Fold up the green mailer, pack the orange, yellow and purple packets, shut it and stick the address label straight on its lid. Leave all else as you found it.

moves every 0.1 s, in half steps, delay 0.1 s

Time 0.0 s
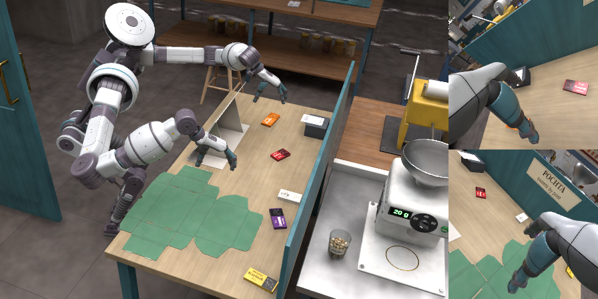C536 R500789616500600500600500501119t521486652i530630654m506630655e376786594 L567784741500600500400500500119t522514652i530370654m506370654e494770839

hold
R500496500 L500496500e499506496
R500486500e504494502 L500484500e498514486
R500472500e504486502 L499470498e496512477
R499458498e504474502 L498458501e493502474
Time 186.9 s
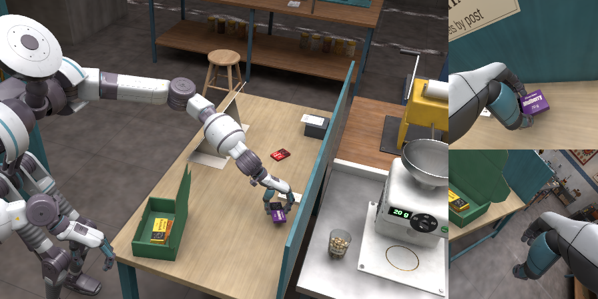C536 R406785482502599489600497497064t521515653i530600655m506600655e273726444 L569824585510598481401507488049t522484653i530414655m506414655e461741675

hold
hold
hold
L477480491
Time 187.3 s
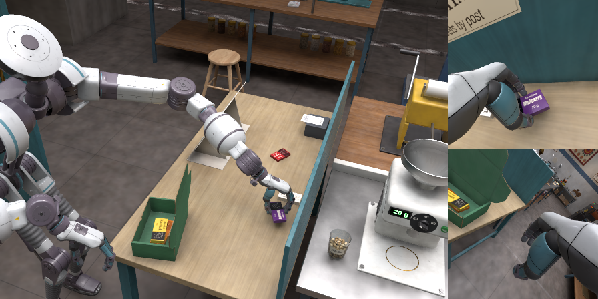C536 R407785482502599489600497497064t521515653i530600655m506600655e273726444 L569824586510598481401507488049t522484653i530414655m506414655e461741676

L454456481t499483498m500506498
L435432476500502500500
L425426473e497458537
L420422470500504500500e498454535
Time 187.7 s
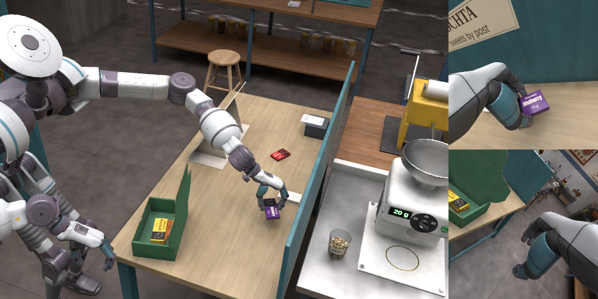C536 R407785482502599490600497497064t521515653i530600655m506600655e273725444 L559815582510598481401508488049t521484653i530414655m505414655e461738681

L420422469e498456529
L420424470e497462525
L421422472499504503500e497462520
L419424473e496462519
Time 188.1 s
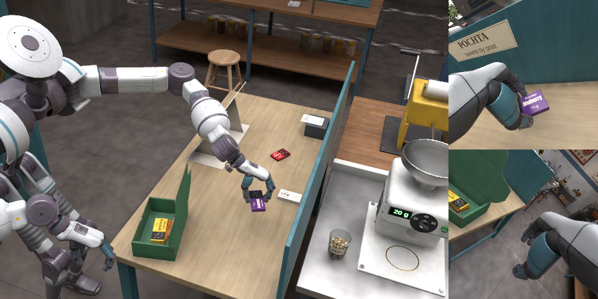C536 R407785482502599490600497497064t521515653i530600655m506600655e273726444 L543799576510597480401508490049t520484653i530414655m505414655e460729687

L419422473501504504500e497462510
L417424474t502483498e496462512
L418424476501504502500e498462505
L415430479501504502500e497462508
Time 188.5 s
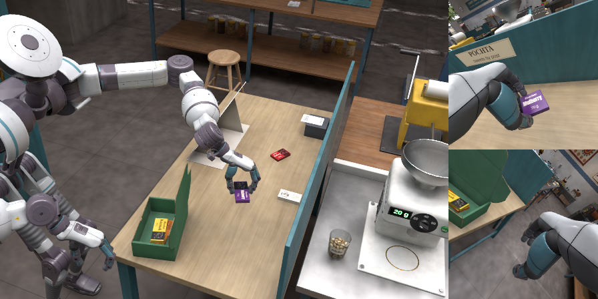C536 R406785482502599490600497497064t521515653i530600655m506600655e273726444 L525782570509597480401508492049t521484653i530414655m505414655e459720691

L415424479501504502500
L413426480501504502500
L411430480501504502500
L412432482501506502500e497458497
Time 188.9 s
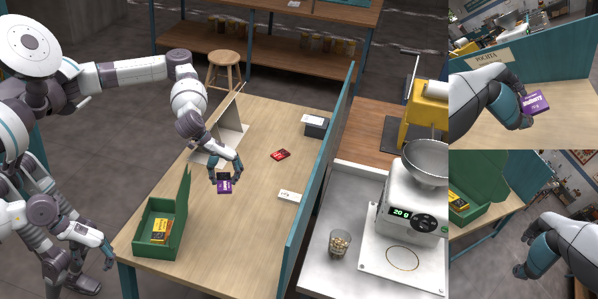C536 R406785482502599490600497497064t521515653i530600655m506600655e273725444 L509768567509597479400508494049t521484653i530414655m505414655e459714692

L408434484501506502500
L405438487501506502500
L401444488501506502500e497466493
L398452492501508502500e496464495
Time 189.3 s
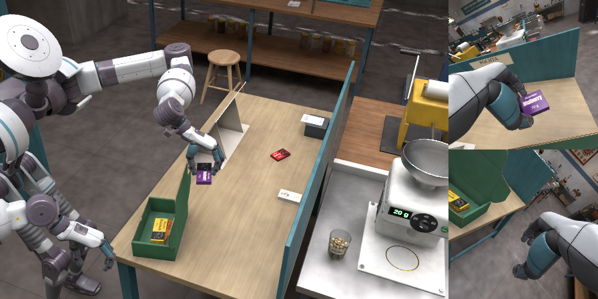C536 R406785482502599490600497497064t521515653i530600655m506600655e273726444 L491755564508597479400508498049t521484653i530414655m505414655e458707692

L393460494501510502500e497470493
L392478496503510501500e499480492
L390494497503512501500e501486491
L394518498501512502500e503498486
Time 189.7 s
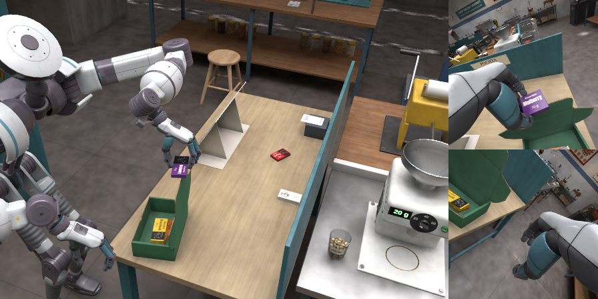C536 R406785482502599490600497497064t521515653i530600655m506600655e273726444 L469748563507597479400508504049t521484653i530414655m505414655e458701691

L400542497501512502500e508510482
L413564497501512502500e509524477
L427582494501510504500e513540472
L443594492501510502500e513550473
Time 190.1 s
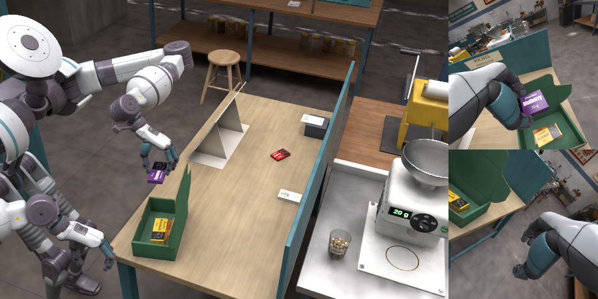C536 R406785482502599489600497497064t521515653i530600655m506600655e273726444 L450758562505597478401508512049t521484653i530414655m505414655e459703688

L459606494501508502500e512558481
L474608495501506502500e510560488
L489608498499504503500e505562492
L500612500501504502500e504568499
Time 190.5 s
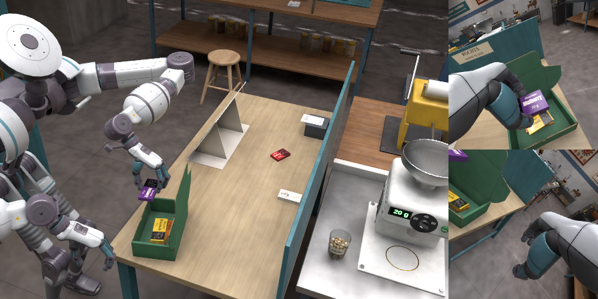C536 R407785482502599489600497497064t521515653i530600655m506600655e273725444 L442779561503598479402507517049t521484653i530414655m505414655e461714683

L510608503e500570506
L519606504e497564510
L524610506498500501500e494564511
L523606504e495556508
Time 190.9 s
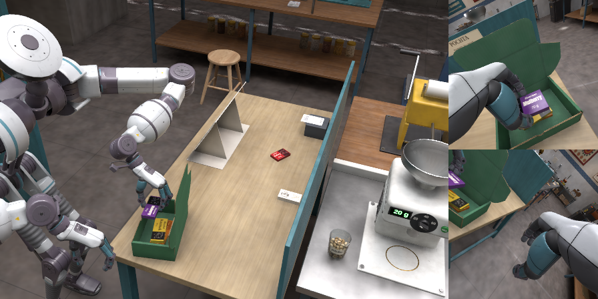C536 R407785482502599489600497497064t521515653i530600655m506600655e273726444 L444802562502598479402506519049t521484653i530414655m505414655e461728683

L520600503e494552502
L513582499e495546498
L506564500t501487499i500507498m501505498e495538498
L502544499t500496500i500502500m500502500
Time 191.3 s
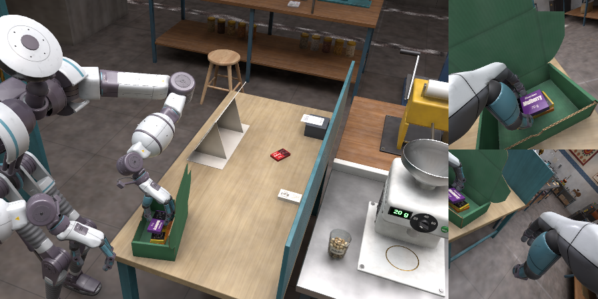C536 R407785482502599489600497497064t521515653i530600655m506600655e273726444 L448821562502598479402506519049t521484653i530414655m506414655e460739683

L500526500t500501500i500499500m500499500
L500512500
Li500499500m500499500
Lt500501500m500499500
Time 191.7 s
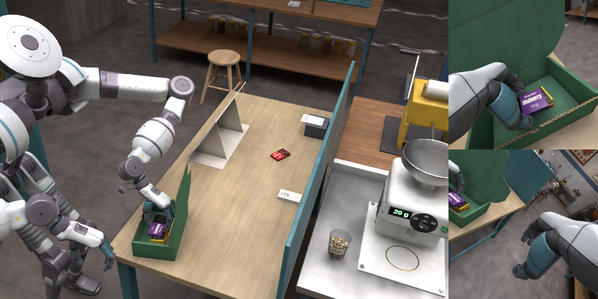C536 R406785482502599489600497497064t521515653i530600655m506600655e273726444 L448826562502598478402507519053t521486653i530412655m506412655e460743683

L500502500t500503500i500497500m500497500
Lt500505500i500491500m500492500
Lt500507500i500486500m500486500
Lt500504500
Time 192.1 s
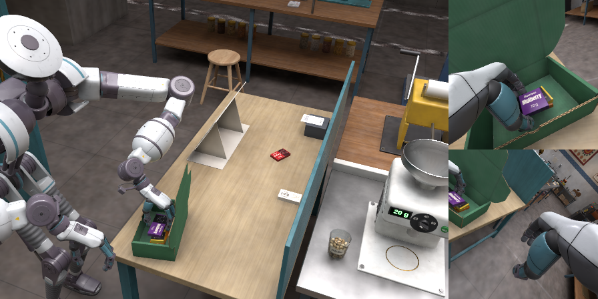C536 R406785482502599489600497497064t521515653i530600655m506600655e273726444 L448827562502598478402507519063t521489653i530406655m506406655e460743683

Lt501500500m500494499
Lt500497500
Lt500497500
Lt500497500
Lt500497500
L500496500
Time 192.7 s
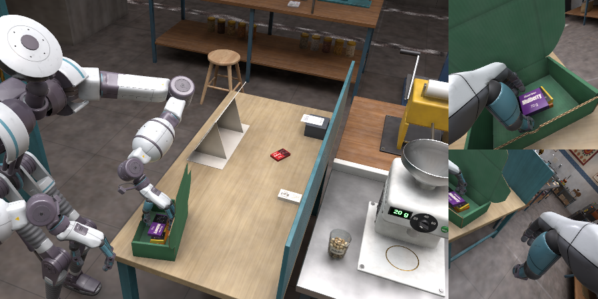C536 R406785482502599489600497497064t521515653i530600655m506600655e273726444 L448827562502598478402507519071t522489653i530398655m506398654e460743683

L500478500
L498458501e503472503
L498440501e505462507
L496432501t500498500i500501500m500502500e504458505
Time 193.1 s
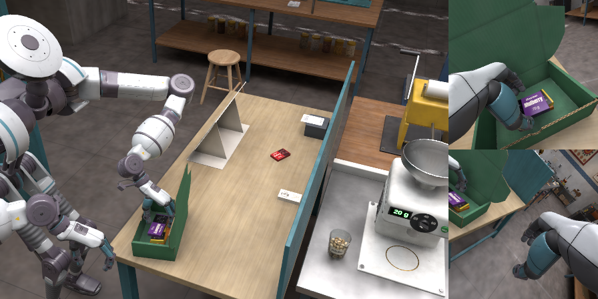C536 R407785482502599489600497497064t521515653i530600655m506600655e273726444 L448821562503598478402507519069t522487653i530398655m506398654e460741683

L492436501t500495500i500504500m500505500e503464503
L490448502e503472501
L491470499t500495500i500505500m500504500e503486501
L496490500t500499500i500501500m501500500e501494497
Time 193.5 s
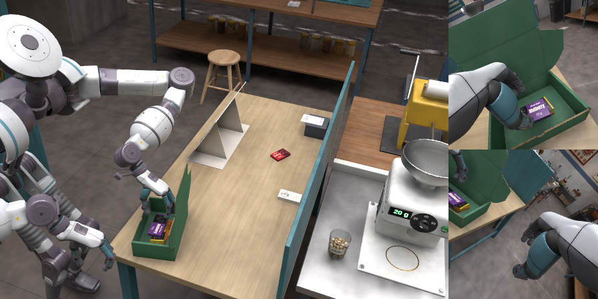C536 R406785482502599490600497497064t521515653i530600655m506600655e273726444 L446809562503598478402507519061t522483653i530401655m506402654e461733684

Lt500495500i500504500m500502500
Lt499499500i500502500m500501500
Lt500497500i500503500
Lt499500500i500500499 B498497503
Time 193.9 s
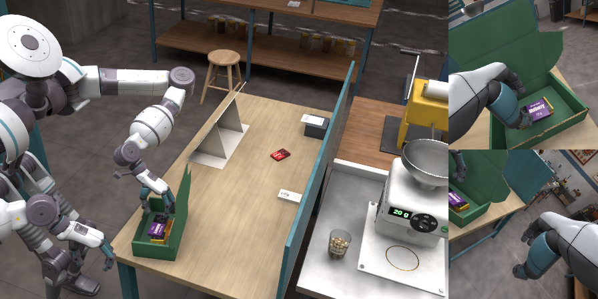C536 R407785482502599489600497497064t521515653i530600655m506600655e273726444 L446808562502598478402507519055t521480653i530405655m506404654e461733684

B493491508
Lt500501500i500499500 B488484514
B484477520
B480472525
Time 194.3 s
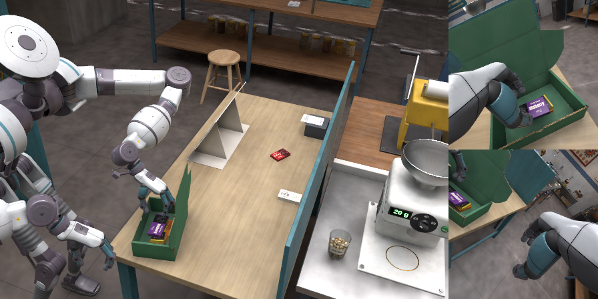C536 R406785482502599489600498500064t521515653i530600655m506600655e273726441 L443809563503598478402506516055t521480653i530404654m506404654e456733685

B477468529
L500500500 B475465531
B474463532
B473462533
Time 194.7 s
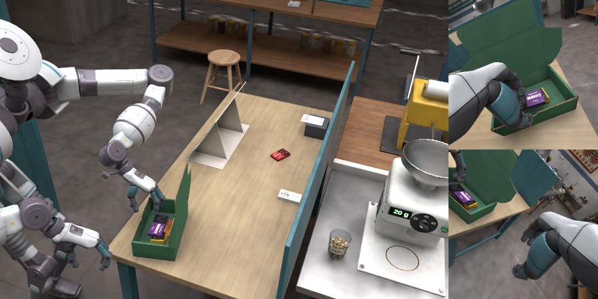C536 R403785481503599490600497508064t521515653i530600655m506600655e274726430 L433808565505598479401507508056t521480653i530404655m506404654e437733688

B474463532
B476466531
B478469527
B481474523
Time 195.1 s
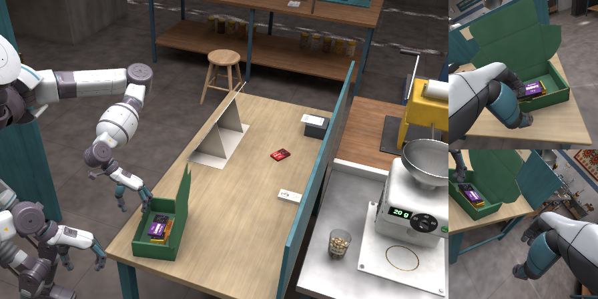C536 R399785480505599490598497517064t521515653i530600655m506600655e276726417 L422808566507598479400507499056t521480653i530404655m506404654e415733689

B485480518
B490486513
B495493507
hold
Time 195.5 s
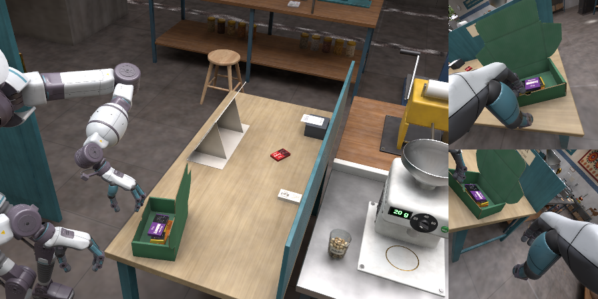C536 R397785479505599490598497522064t521515653i530600655m506600655e277726409 L416808566508598480400507494056t521480653i530404655m506404654e401733688

hold
hold
hold
hold
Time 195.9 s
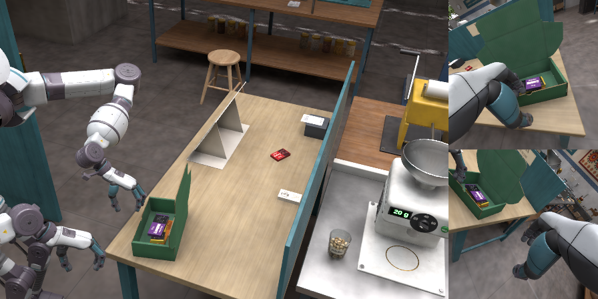C536 R398785480505599490598497522064t521515653i530600655m506600655e278726409 L416808567508598480400507494056t521480653i530404655m506404654e400733689

R510500501502490498500t500502500i500498500m500497500 L493470489
R523502507501478494500t500505500i500496500m500496500 L488440479e512468483
R531504511503470492500t500501500i500499500m500499499 L483412472e517448472
R535506510505466489500t500509499i500494499m500497499 L480402468500502500500e516440466
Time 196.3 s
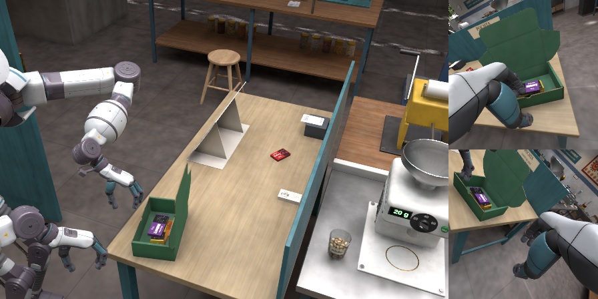C536 R401785480508599491595495531058t521518653i530597655m506597655e278727409 L414800564508598479400507494056t521480653i530404655m506404654e401730687

R537504510505464489500t500501500i500499500m499499500 L482394464e514438468
R539502510505462489500t500503500i500498500 L484394466502504500500e512438466
R540502512505462489500t500498500i500501500 L486394467502504498500e511434469
R540506512505464489500t500499500 L488396469e509438471
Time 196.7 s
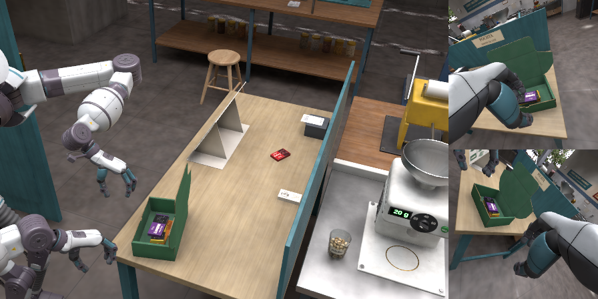C536 R409786483517599498583487555054t521522653i530595654m505596655e281734410 L411779557508598480400507496056t521480653i530404655m506404654e404717680

R539502510503464490500 L493390471500504498500e501430478
R539504510503464490500 L495392470500506498500e498430480
R539502510505462487500 L499388472500508498500
R538510512505462489500 L501396476502510498500
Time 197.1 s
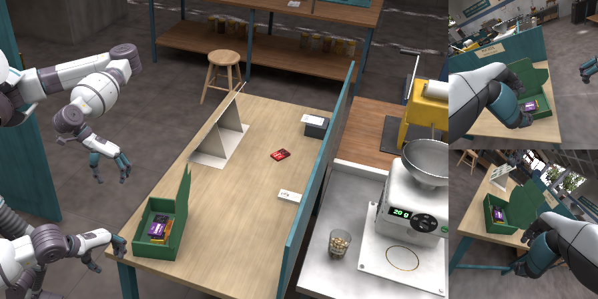C536 R418786486524597506564480574055t521521653i530595654m505596655e288746412 L409756551509597479400509499056t521480653i530404655m506404654e405703675

R541502509503464490500 L510388479502510496500e489442491
R542504511503464490500 L516392480502512496500e486442498
R540504512503464490500 L522392483500514496500e483448506
R540506512503462490500 L529394487499516494500e483460512
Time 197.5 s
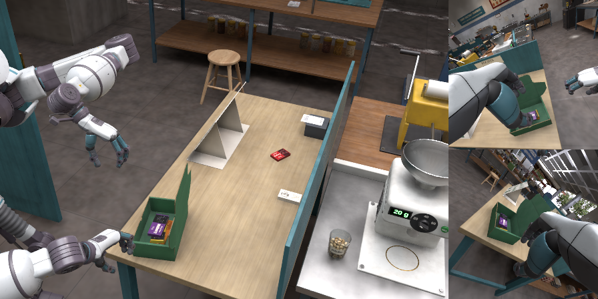C536 R426787488529595516541473587055t521521653i530595654m505596655e298760416 L411733546510597480401512507056t521480653i530404655m506404654e403691673

R542504511503462490500 L537394492499518492500e482466518
R542504511503464492500 L548400497499520492500e482474522
R542504511503464492500 L559408505499524490500
R542504511503464490500 L570416512499526490500
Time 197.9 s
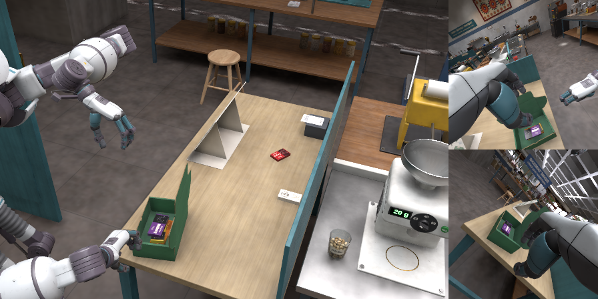C536 R434787491530592526514468594055t521521653i530595654m505596655e312771424 L420712544512597478403516520056t521480653i530404655m506404654e399683676

R542506511503464490500 L581432521501530488500
R542504511503464492500 L590444526501532488500e489522542
R540506512503464492500 L596462533498534486500e489536548
R537504510501468492500 L599476541498536486500e491546547
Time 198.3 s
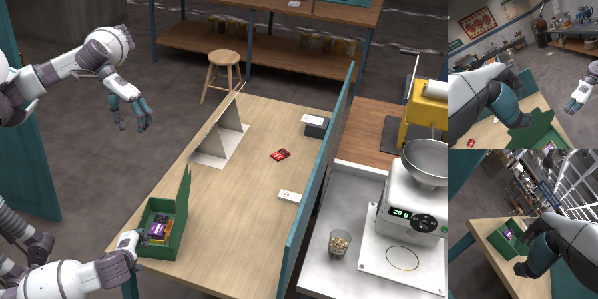C536 R443788494528588537486465593055t521521653i530595654m505596655e328777432 L437698549515596477412523541056t521480653i530404655m506404654e397685683

R527502507499478494500 L598498549500536486500e491554549
R515500506500486496500 L597512553500536486500e493556543
R504502504 L591528556498536484500
L585540557498536484500
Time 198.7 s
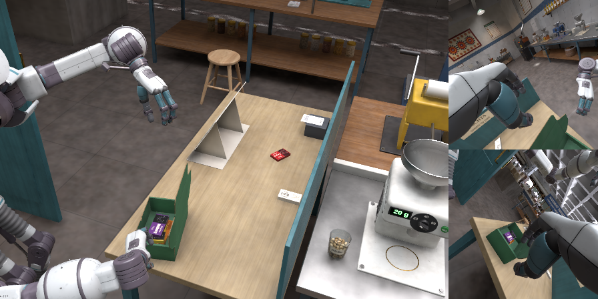C536 R447789495526587542471465589055t521521653i530595654m505596655e339777439 L457697558518595473428531562056t521480653i530404655m506404654e395695692

L577556560500536486500
L571562562500536486500
L560574564500534486500
L550580565500534486500e489570525
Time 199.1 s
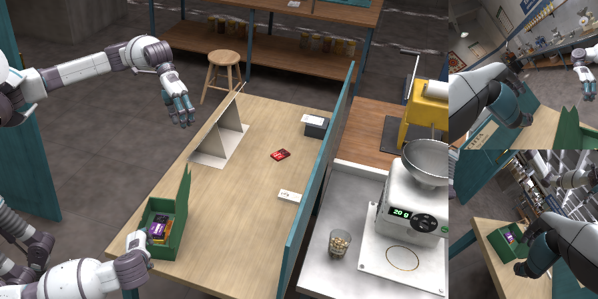C536 R447789495526587542471466589055t521521653i530595654m505596655e339777439 L473709571520593468450538578056t521480653i530404655m506404654e394710698

L537586564503534488500e487570524
L527588563503534488500e486566522
L517592562503534488500
L509592561501534488500
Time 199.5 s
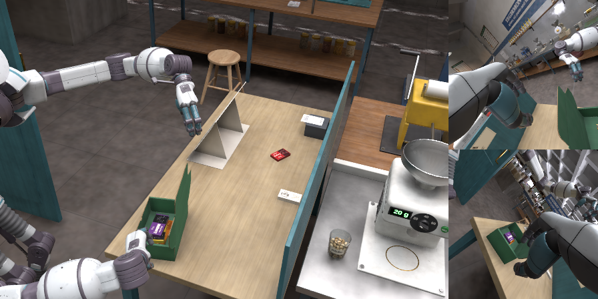C536 R447789495526587542471466589055t521521653i530595654m505596655e339777439 L480727584520591464474540588056t521480653i530404655m506404654e392724703

L501592562501532488500
R500500500 L493596561503532488500e478556519
L487594560503532488500e474550521
L481594561503530488500e474550519
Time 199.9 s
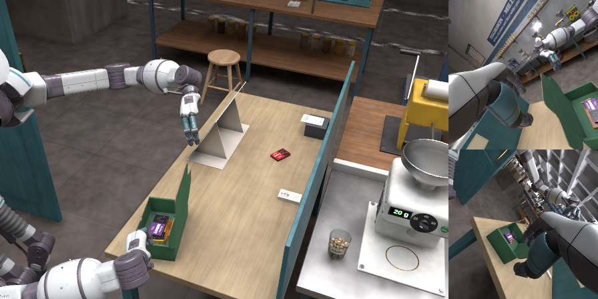C536 R448788495526587542471466589055t521521653i530595654m505596655e339777439 L479748598520589459501541591056t521480653i530404655m506404654e386741709

L477596559503530490500e474548517
L473592559503530490500e474542517
L468594558503532490500e474538517
L466592556503532490500e474534517
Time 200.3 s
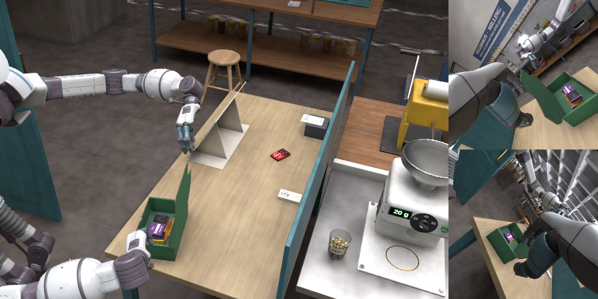C536 R447789495526587542471466589055t521521653i530595654m505596655e339777439 L474765609519588456521540589056t521480653i530404655m506404654e381748712

L464590556503530490500e474530517
L462588557503530490500e474528515
L463578550503528492500
L468564540503522494500
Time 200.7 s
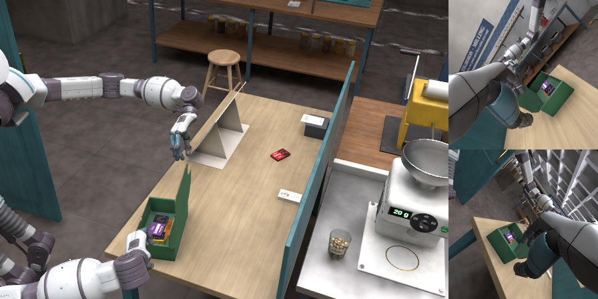C536 R447788495526587542471466589055t521521653i530595654m505596655e339777439 L467783620517587453543537583056t521480653i530404655m506404654e375755716

L481538524504512496500
L493514509
L500500500502502502500
hold
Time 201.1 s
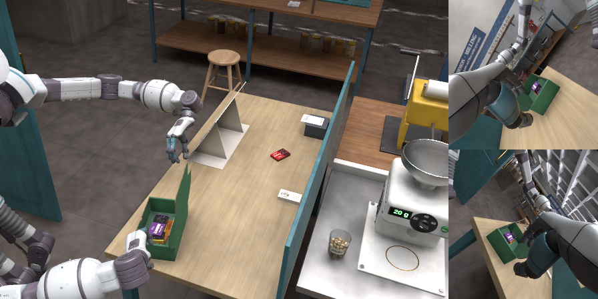C536 R447788495526587542471466589055t521521653i530595654m505596655e339777439 L463790625515587453550535580056t521480653i530404655m506404654e373758717

hold
hold
hold
R500498500
R500498502
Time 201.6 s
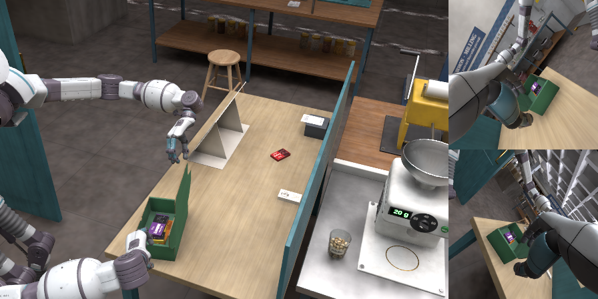C536 R447789495526587542471466589055t521521653i530595654m505596655e339777439 L463790625515587453550535580056t521480653i530404655m506404654e373758717

hold
hold
hold
R515500508502490500500 L510498485498510500500
R530500519506478499500 L525498469494522501500
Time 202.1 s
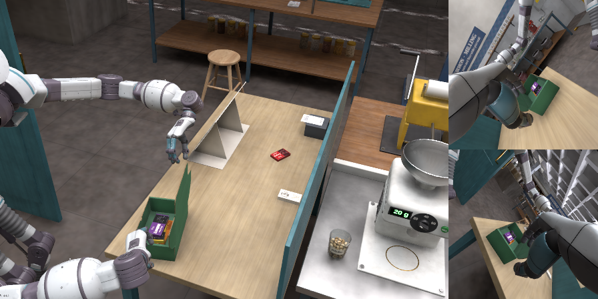C536 R448788496526587542471466589055t521521653i530595654m505596655e341777440 L463790625515587453550535579056t521480653i530404655m506404654e374758716

R548500529508468501500 L539500455492532503500
R554504532510464503500 L547506450492536503500
R552500536508464501500 L544502447492536503500e582490392
R545500541506468499500 L538500443492534503500
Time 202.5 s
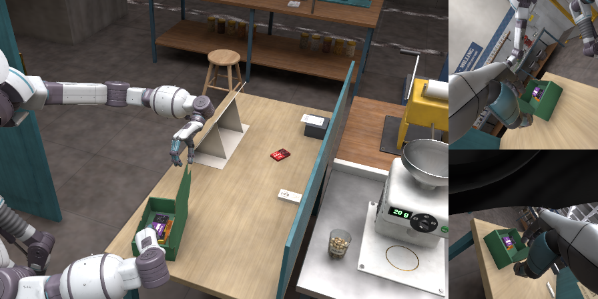C536 R455788501517584551454461580055t521521653i530595654m505596655e355775450 L469790617504584446564539566056t521480653i530404655m506404654e386760702

R534496550504478500500 L523496439496524500500
R523498560502488500500e541486544 L509498435498514500500
R513500563e519500526 L497500434
R507500564500504500500e504512516 L491500437500498500500
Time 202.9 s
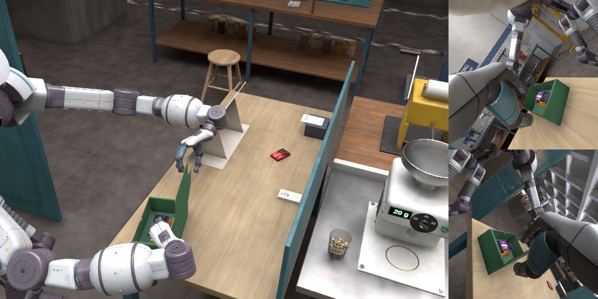C536 R462788511507582557442457569055t521521653i530595654m505596655e370770463 L474790604493582443574543552056t521480653i530404655m506404654e398758683

R504502550500516500500 L490502449502486498500
R500500534500526500500 L492500463500474498500
R494498521500534498500 L488500479500466500500
R489498513500538498500 L485496490498462500500e454518572
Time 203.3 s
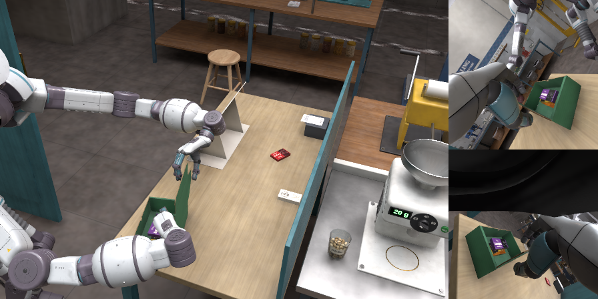C536 R464788521512582555448458574055t521521653i530595654m505596655e368774463 L473790593498582443570542558056t521480653i530404655m506404654e396761683

R485498508502540500500 L483498496498460500500e449514578
R484500504502542500500 L482498500498460498500
R485502506502542500500 L482500498498460498500t500499500
R485500508502540498500 L481498496496460500500
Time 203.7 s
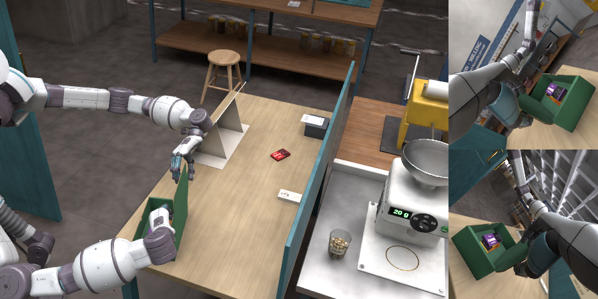C536 R462788524529583548474458587055t521521653i530595654m506597655e351784453 L470790592515583446549541577056t521480653i530404655m506404654e385764701

R485500510502540498500m500499500e433520461 L481500494496460500500
R485500512502540498500e435514463 L481502492498460500500
R487500514502540500500t502500501e442510466 L483502488500460498500
R488502515502540500500 L484502486500458498500t502498500
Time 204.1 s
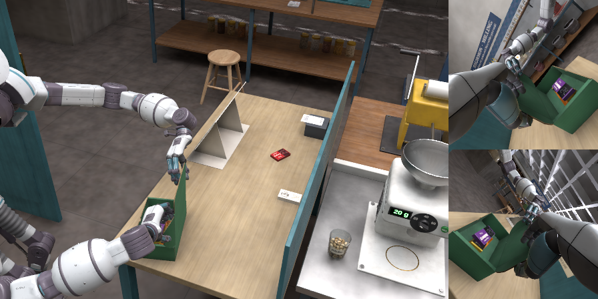C536 R459788526541582539498458591056t520519653i530595654m506595654e339786445 L467790590529583452526542587056t520481653i530404655m506404654e376764711

R490502519500540500500t503501501 L484502484498458500500
R491502523500540498500t503502500 L486502481498460500500e480464536
R491502531502534498500t504502500m500501500 L483502474498464500500t503498500m499499501e493458525
R490504539502528498500m500502500 L480502468498470498500e502464514
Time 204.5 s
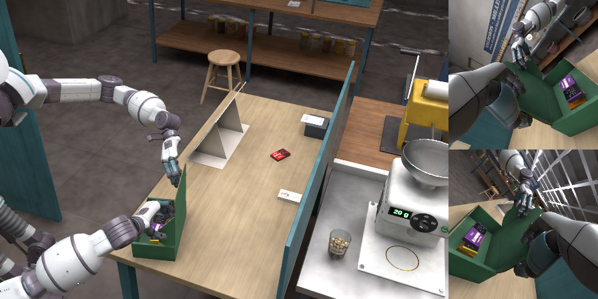C536 R458788528549583527521459589056t520519654i530595654m506594654e333787442 L465790588541583461503542591056t519481653i530404655m506405654e372759717

R493502545502518500500t503503500 L481502458498482498500t504497500e510484497
R497502547 L485502455e516500484
R504500538500500500500t502504499 L492500463
R505502524 L497502474
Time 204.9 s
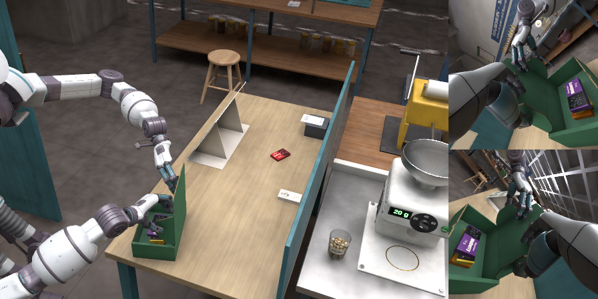C536 R456788538553582521533458584057t523518654i530595654m506596654e333789444 L462790580546582466491542590057t521481653i530404655m505404655e374755717

R500500498t500504499 L500500496t503496500
R495500476 L502500518m501500500
R497494452502496498500t499504500 L507496543498504500500
R499488436506490497500t499501500i500499500m500499500 L513490559496508500500t500499500i500502500m500502500
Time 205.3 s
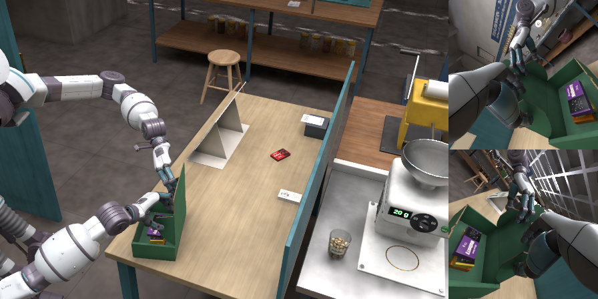C536 R456788537553582521532458585055t523520653i530595654m506596654e332789443 L462790579546582466491542590055t523479653i530404655m505404655e374755717

R502474427512488501500t499502500 L522478570490510503500t499497500
R504464427520490502500t500509499i500494499m500496499 L524466570483512506500t499491499i500506499m500504499
R506460433527496507500t500517498i500489499m500494499 L524460566477506513500t499485498i500510499m500505499
R508468443530504515500t501519497i500488499m500493499 L520464556474498519500t499502500i500499500m500501500
